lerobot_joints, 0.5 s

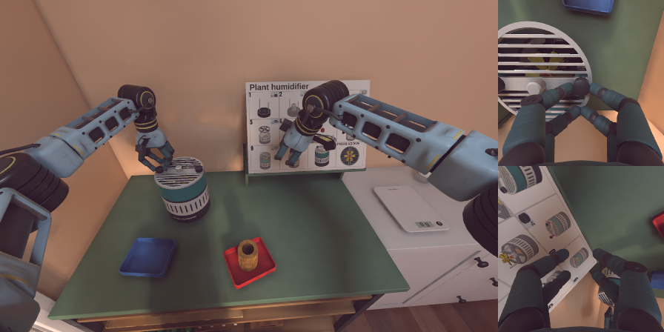R joints 102 6 -94 59 -85 66 58, 633 55 1085, 37 31 -88, -93 14 -34, 32, tips 19 -24 131, 19 24 131, -19 24 131, -19 -24 131. L joints 86 56 -75 61 -98 99 114, 552 453 1016, -1 0 -100, -33 94 0, 19, tips 18 18 131, 19 -18 131, -19 -6 127, -19 6 127. Torso joints 713. Base. Head 16 39. Camera 138 26 1424, 75 22 -63, 28 -96 0
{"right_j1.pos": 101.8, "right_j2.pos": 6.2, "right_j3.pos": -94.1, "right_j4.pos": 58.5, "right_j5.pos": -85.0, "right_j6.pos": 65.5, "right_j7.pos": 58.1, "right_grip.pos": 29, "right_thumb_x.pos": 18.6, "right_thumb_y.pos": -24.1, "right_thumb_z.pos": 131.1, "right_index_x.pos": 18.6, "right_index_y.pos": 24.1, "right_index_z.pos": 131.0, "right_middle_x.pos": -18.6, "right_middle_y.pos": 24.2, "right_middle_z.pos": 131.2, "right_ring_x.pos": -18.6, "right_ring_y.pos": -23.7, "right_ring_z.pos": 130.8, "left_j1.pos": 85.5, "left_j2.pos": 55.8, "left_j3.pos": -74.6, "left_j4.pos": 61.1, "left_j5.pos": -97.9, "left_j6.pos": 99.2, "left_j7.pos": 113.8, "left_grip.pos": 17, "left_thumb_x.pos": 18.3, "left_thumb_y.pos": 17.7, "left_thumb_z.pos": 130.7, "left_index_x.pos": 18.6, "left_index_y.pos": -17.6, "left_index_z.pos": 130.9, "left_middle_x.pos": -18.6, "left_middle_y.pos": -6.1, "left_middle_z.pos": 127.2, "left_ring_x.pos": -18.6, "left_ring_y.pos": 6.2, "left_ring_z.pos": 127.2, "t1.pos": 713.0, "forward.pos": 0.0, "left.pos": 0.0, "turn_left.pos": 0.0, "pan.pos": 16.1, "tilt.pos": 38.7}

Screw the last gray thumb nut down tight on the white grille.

{"right_j1.pos": 101.9, "right_j2.pos": 6.2, "right_j3.pos": -94.1, "right_j4.pos": 58.6, "right_j5.pos": -85.0, "right_j6.pos": 65.6, "right_j7.pos": 58.2, "right_grip.pos": 29, "right_thumb_x.pos": 18.6, "right_thumb_y.pos": -24.1, "right_thumb_z.pos": 131.1, "right_index_x.pos": 18.6, "right_index_y.pos": 24.2, "right_index_z.pos": 131.0, "right_middle_x.pos": -18.6, "right_middle_y.pos": 23.4, "right_middle_z.pos": 130.7, "right_ring_x.pos": -18.6, "right_ring_y.pos": -23.3, "right_ring_z.pos": 130.6, "left_j1.pos": 87.0, "left_j2.pos": 58.0, "left_j3.pos": -78.0, "left_j4.pos": 68.4, "left_j5.pos": -95.1, "left_j6.pos": 97.9, "left_j7.pos": 48.0, "left_grip.pos": 4, "left_thumb_x.pos": 18.3, "left_thumb_y.pos": 8.8, "left_thumb_z.pos": 127.4, "left_index_x.pos": 18.6, "left_index_y.pos": -3.0, "left_index_z.pos": 125.5, "left_middle_x.pos": -18.6, "left_middle_y.pos": -2.6, "left_middle_z.pos": 126.0, "left_ring_x.pos": -18.6, "left_ring_y.pos": 2.7, "left_ring_z.pos": 126.0, "t1.pos": 712.6, "forward.pos": -0.1, "left.pos": 0.0, "turn_left.pos": 0.0, "pan.pos": 16.1, "tilt.pos": 38.7}
